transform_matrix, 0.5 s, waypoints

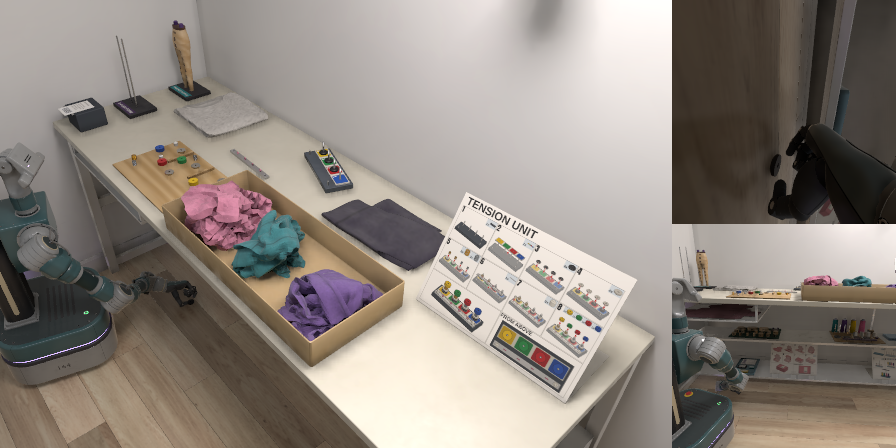R 531 23 14, 43 -63 -64, 83 56 0, 23, tips 16 21 106, 17 73 107, 6 44 74, -9 40 66, -21 39 60. Base. Camera 366 -1907 1827, 33 73 -60, 91 -41 0
matrix: -0.366 0.827 0.428 0.531 0.531 0.563 -0.634 0.023 -0.764 -0.004 -0.645 0.014; gripper: 0.023; thumb: 0.016 0.021 0.106; index: 0.017 0.073 0.107; middle: 0.006 0.044 0.074; ring: -0.009 0.040 0.066; little: -0.021 0.039 0.060
base: 0.000 0.000 0.000

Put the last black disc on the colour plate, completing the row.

matrix: -0.366 0.827 0.427 0.531 0.532 0.562 -0.633 0.024 -0.764 -0.004 -0.645 0.000; gripper: 0.022; thumb: 0.016 0.021 0.107; index: 0.017 0.073 0.108; ring: -0.010 0.040 0.066; little: -0.021 0.039 0.059
